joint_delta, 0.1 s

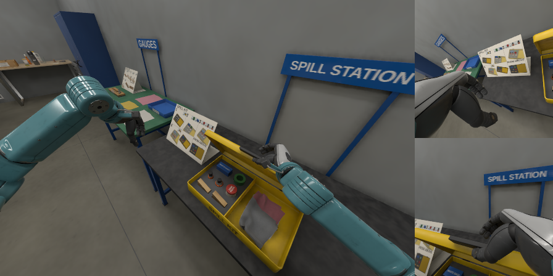R joints 35 34 -47 128 -5 -76 103, 512 -110 345, 57 51 -64, 80 -54 27, 34, tips 15 22 124, 21 71 125, 4 72 126. L joints 58 59 -35 117 52 -99 52, 476 338 393, 0 0 -100, -97 -26 0, 47, tips 15 -16 124, 21 -77 125, 4 -78 125. Torso joints 451. Base. Camera 115 15 702, 79 14 -60, 17 -99 0

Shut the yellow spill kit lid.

R473493478513436503508499t500501500i500500500m500500500 L500500500500500500500501t500501500i500500500m500500500 B500500500
